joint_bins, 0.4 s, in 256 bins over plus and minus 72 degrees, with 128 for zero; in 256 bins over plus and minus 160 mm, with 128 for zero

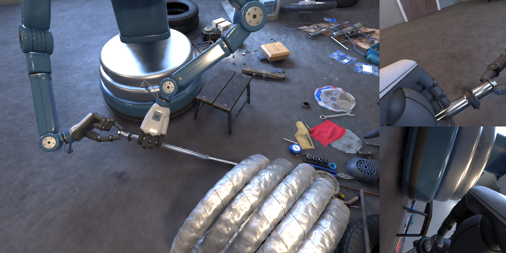R joints 13 25 -30 47 114 -101 161, 466 -172 163, 28 93 -25, -90 34 26, 10, tips 22 42 176, 22 85 177, 10 62 97, -13 57 87, -30 57 78. L joints 31 29 -91 90 -11 -32 95, 505 -57 134, -6 -37 -93, -94 32 -7, 23, tips 21 -44 177, 29 -89 178, 5 -88 177, -18 -88 173, -40 -87 155. Torso joints 23. Camera 1190 78 1002, -64 8 -77, 15 99 -3

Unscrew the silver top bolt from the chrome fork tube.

127 129 128 131 126 130 127 0 128 128 128 128 128 128 128 128 123 128 129 125 127 130 125 128 128 128 128 128 128 128 15 127 128 128 129 127 128 128 128 128 128 130 127 128 128 128 128
